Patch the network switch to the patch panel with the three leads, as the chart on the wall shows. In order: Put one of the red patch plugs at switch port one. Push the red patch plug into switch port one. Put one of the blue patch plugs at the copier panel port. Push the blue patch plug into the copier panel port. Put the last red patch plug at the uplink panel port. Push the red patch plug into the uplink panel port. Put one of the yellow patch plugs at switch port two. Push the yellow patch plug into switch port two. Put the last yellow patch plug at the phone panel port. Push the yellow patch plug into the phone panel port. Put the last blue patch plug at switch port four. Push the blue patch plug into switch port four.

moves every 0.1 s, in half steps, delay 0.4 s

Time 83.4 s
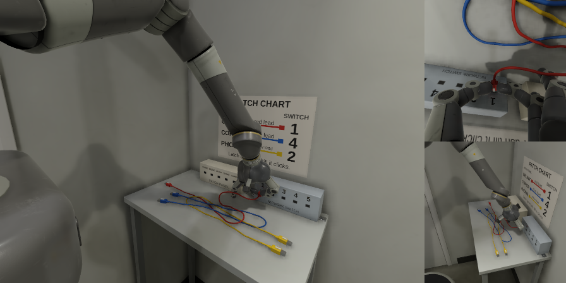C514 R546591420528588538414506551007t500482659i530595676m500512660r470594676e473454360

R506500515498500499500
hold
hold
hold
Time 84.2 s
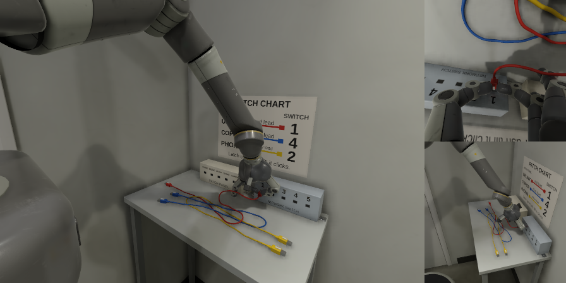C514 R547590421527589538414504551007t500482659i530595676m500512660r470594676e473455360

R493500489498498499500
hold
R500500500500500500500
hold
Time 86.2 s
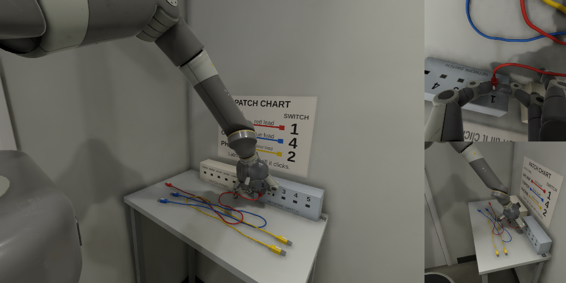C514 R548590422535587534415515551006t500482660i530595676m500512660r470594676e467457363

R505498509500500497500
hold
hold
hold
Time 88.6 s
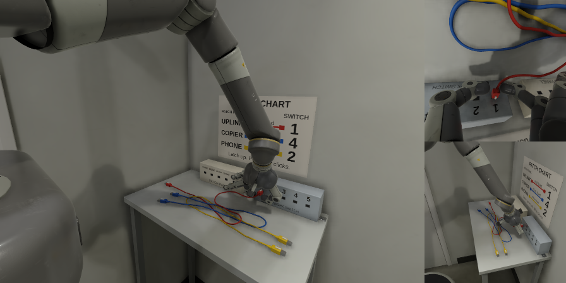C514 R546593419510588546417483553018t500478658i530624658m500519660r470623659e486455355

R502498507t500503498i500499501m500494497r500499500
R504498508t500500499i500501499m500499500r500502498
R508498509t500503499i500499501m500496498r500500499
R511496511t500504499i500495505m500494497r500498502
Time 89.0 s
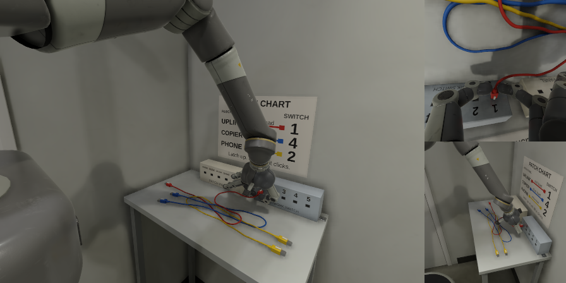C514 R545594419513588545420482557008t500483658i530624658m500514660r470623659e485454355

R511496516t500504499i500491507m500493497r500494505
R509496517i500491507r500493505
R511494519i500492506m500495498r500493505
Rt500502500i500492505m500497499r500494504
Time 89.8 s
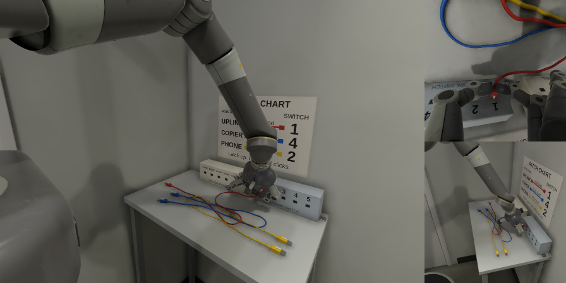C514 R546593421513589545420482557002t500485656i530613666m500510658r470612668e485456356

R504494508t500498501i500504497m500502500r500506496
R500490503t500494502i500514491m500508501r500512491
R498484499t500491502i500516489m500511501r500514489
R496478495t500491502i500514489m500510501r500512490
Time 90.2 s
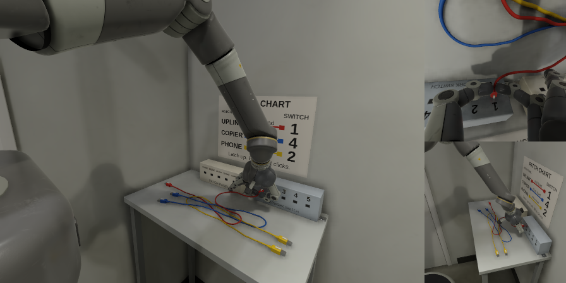C514 R546593421513589545420482557002t500484656i530606671m500510659r470607670e485456356

R492468494500496500500t500492502i500509493m500506500
R485462496498494499500t500497500
R476470502498482499500
R466486504498470499500
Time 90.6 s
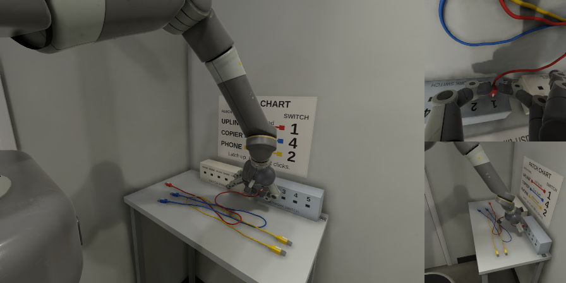C514 R546591421513588545420482557012t500481657i530616664m500516660r470618663e484454356

R463496509498466499500
R456500511498464499500
R447502512500464497500
R445502513500464497500
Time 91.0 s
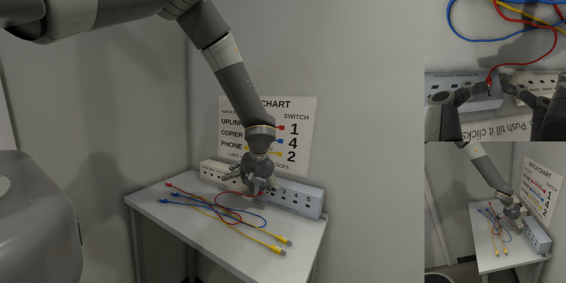C514 R542584421510588546416483551024t500475658i530625657m500522660r470624657e482448354

R443500514498464499500
R443500514500464497500
R441502515500464497500
R439502513501466498500
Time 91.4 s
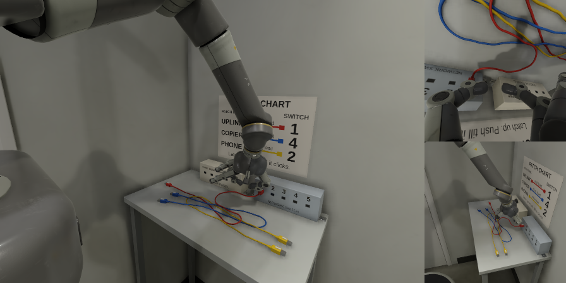C514 R532584423500589546405486527024t500475658i530625657m500522660r470624657e481447353

R441502515501466498500
R442500513500464497500
R442500513500464497500
R441502515501464498500
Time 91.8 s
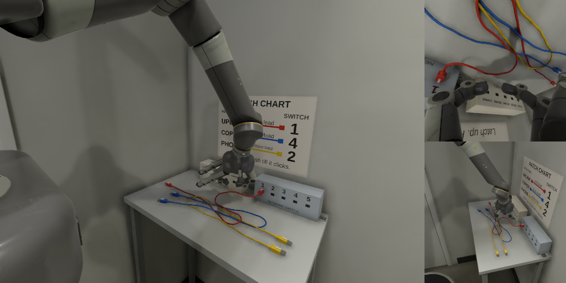C514 R519584426489589544401488499024t500475658i530625657m500522660r470624657e478447354

R442502513501466498500
R441502515501464498500
R441500515501464498500
R441502515501466498500
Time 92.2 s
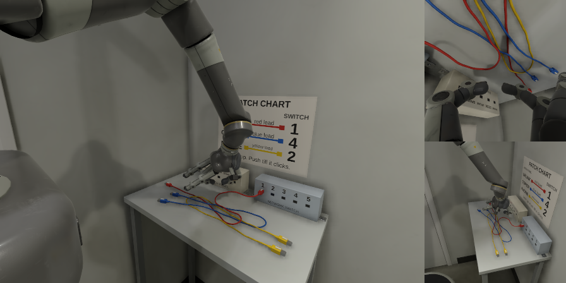C514 R505584429479589540405491472024t500475658i530625657m500522660r470624657e474447356

R441502515501466498500
R443502514501464498500
R445506513501464498500
R447514512503464500500
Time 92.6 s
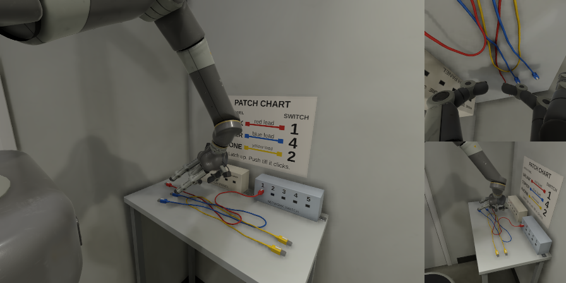C514 R492585432471589534416493446024t500475658i530625657m500522660r470624657e471449358

R447524512503464500500
R447534512501466498500
R456534511501474498500
R469526507503482500500
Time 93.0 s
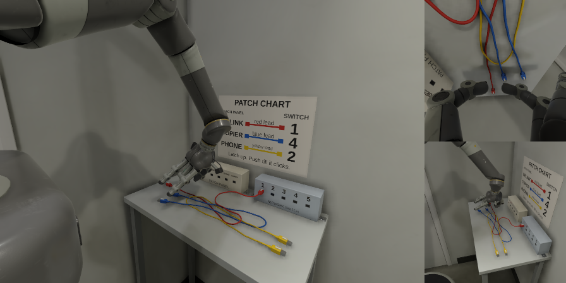C514 R479586435464590525434495425024t500475658i530625657m500522660r470624657e466452361

R486512502502490501500
hold
hold
hold
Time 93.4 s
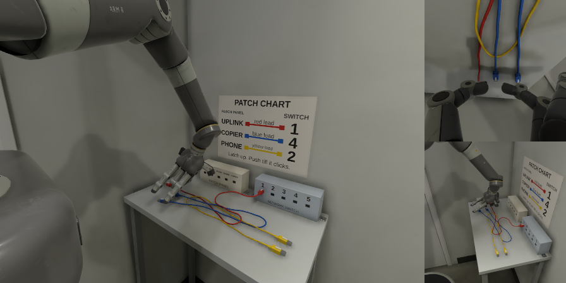C514 R467593437459590517455496411024t500475658i530625657m500522660r470624657e463459365

R499510502
R499522502500502500500
R497526500
R498524499
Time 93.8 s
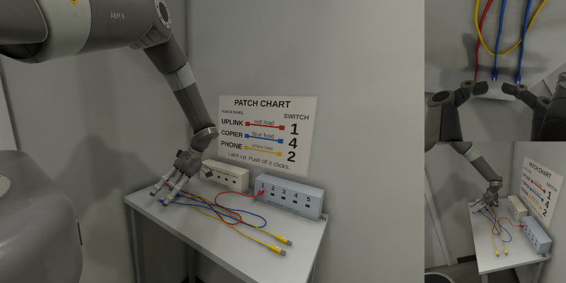C514 R465594437458589515459496409024t500475658i530625657m500522660r470624657e463461366

R500520500
R500518500
hold
hold
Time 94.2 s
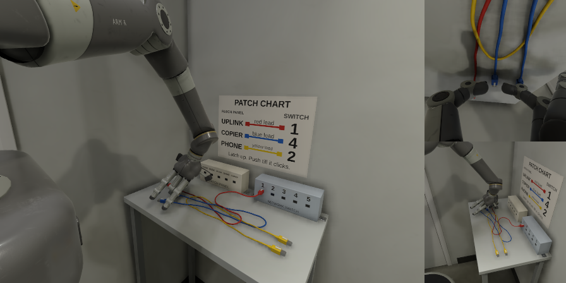C514 R465599438458589516458496409024t500475658i530625657m500522660r470624657e463464367

hold
R501500498
Rt500506500m500496500
Rt500507500m500495500
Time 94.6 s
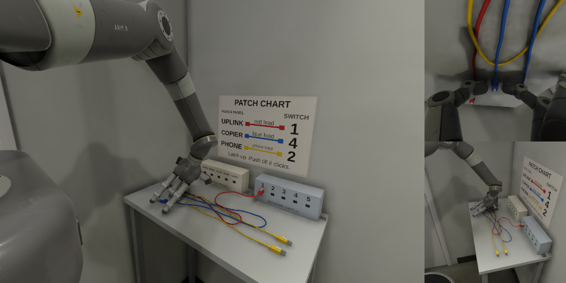C514 R465602438458589516458496409024t500475658i530625657m500522660r470624657e463467367

R500500500m500495500
Rt500504500m500495500
Rt500503500m500495500
Rt500503500m500495500
Rt500504499m500495500
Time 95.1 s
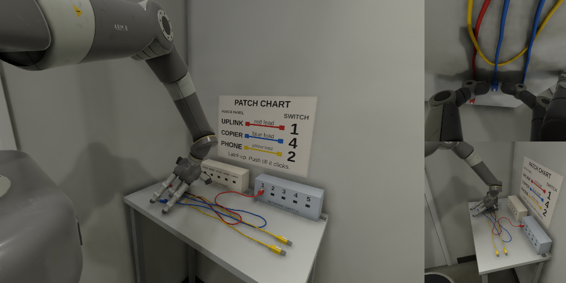C514 R465602438458589516458496409018t500478658i530625657m500520660r470624657e464467367

Rt500501498i500499501m500497498r500500501
Rt500501498i500496503m500496497r500496504
Rt500503498i500495504m500494497r500494505
Ri500494505r500493506
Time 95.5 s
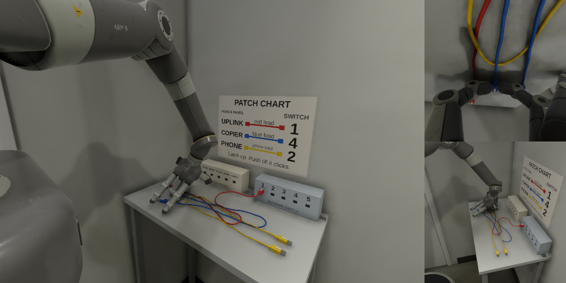C514 R465602438458589516458496409009t500482659i530625657m500515660r470624657e464467367

Rt500504498i500493506m500493497r500494505
Rt500505498i500492506r500492506
Ri500492506m500492496r500492506
R502498501t500506497i500492506m500491495r500492505
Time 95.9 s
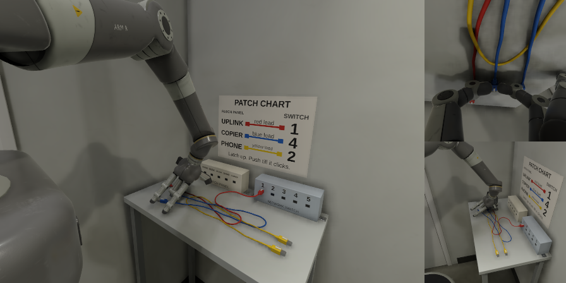C514 R465602438458589516458496409008t500482658i530621660m500513660r470622660e464467367

R503482502i500492506m500490495r500493505
R504462501501502498500t500507497i500492506r500494503
R512452497501508498500t500507496i500493505m500489494r500495503
R519450495500518500500t500505497i500494504m500492496r500496502
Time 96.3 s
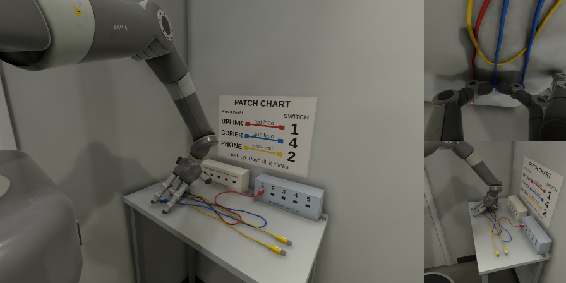C514 R465601437458590515458496409007t500483658i530617663m500513660r470613667e463467367

R531454496500526500500r500494503
R536458495500532500500i500498501r500494503
R538468494500534500500t500506497i500499501m500490495r500494503
R535480494500534500500t500507496i500499501m500489494r500495502
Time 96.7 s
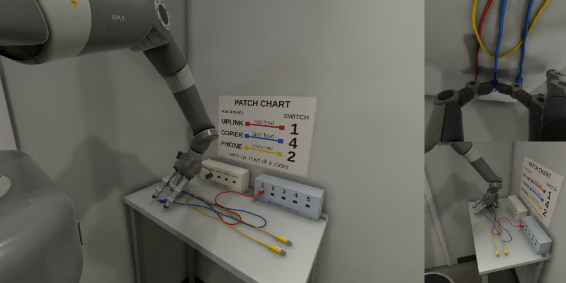C514 R466595437459590517455497411007t500483658i530609669m500513660r470605672e463461366

R534490496500534500500t500508496m500487493
R531498496500536500500t500509495i500502498m500486492
R531500496500536500500t500510494m500484491
R532500495500534500500r500499500
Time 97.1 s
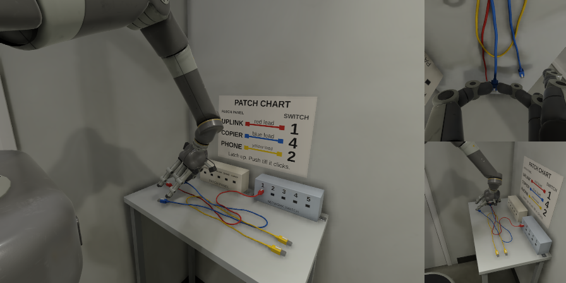C514 R474585437465590526435497424007t500483658i530605672m500513660r470599675e463451361

R532498495501534498500
R532498495500536497500
R531500496498536499500
R531500496500534500500
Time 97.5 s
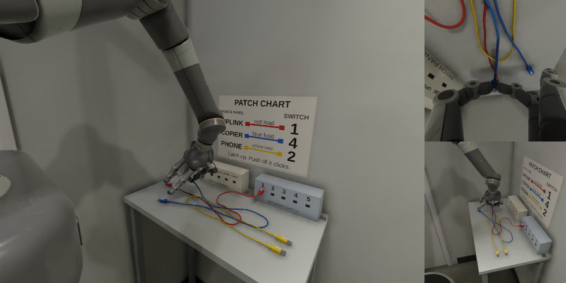C514 R481584436473590535417497444007t500483658i530603673m500513660r470595676e464447359

R531500496500534500500
R531500496500536500500
R529500495500534497500
R531500496500534497500
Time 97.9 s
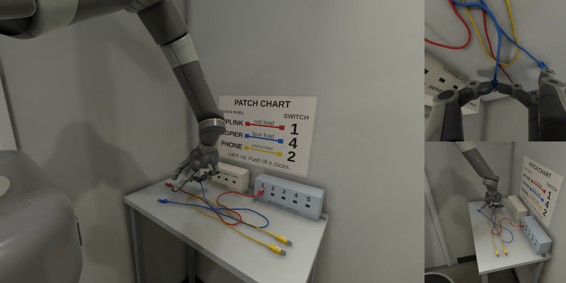C514 R489584435484590541405497469007t500483658i530602674m500513660r470594676e463445358

R532498497500536500500
R534500496500536500500
R532502495498534499500
R534504496498534499500
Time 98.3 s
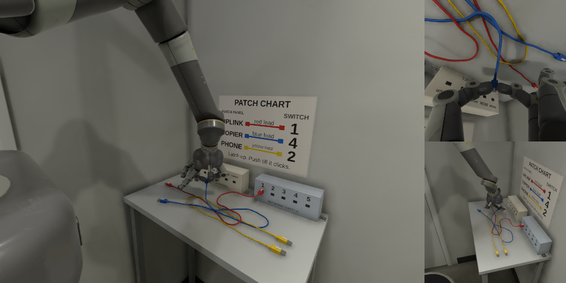C514 R496584434496590544400497496007t500483658i530601674m500513660r470594676e462443358

R541510496501536498500
R544516496501534498500
R538516499498524499500
R526514505498514499500
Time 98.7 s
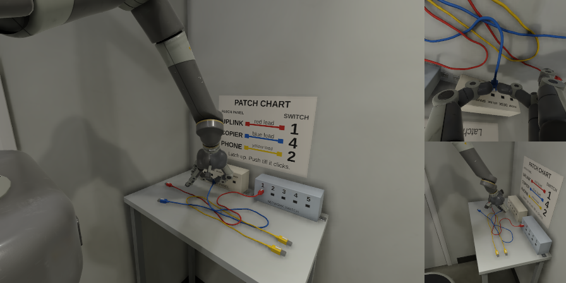C514 R504585433507590543403497523007t500483658i530601674m500513660r470594676e460444358

R521516509
R519516512
R512510507t500507496m500489494r500500501
Rt500505497m500492496r500499501
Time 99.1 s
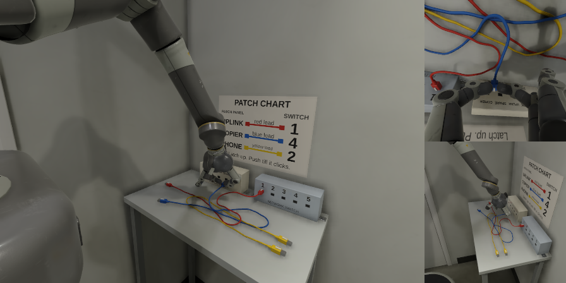C514 R513587433518590540411497546007t500483658i530601674m500513660r470594676e457448361

Rr500499501
R500500500
hold
R500500500
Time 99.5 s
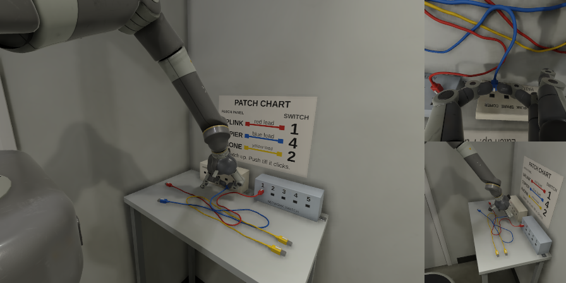C514 R517591435519590539412498548007t500483658i530601674m500513660r470594676e458453363

hold
hold
hold
hold
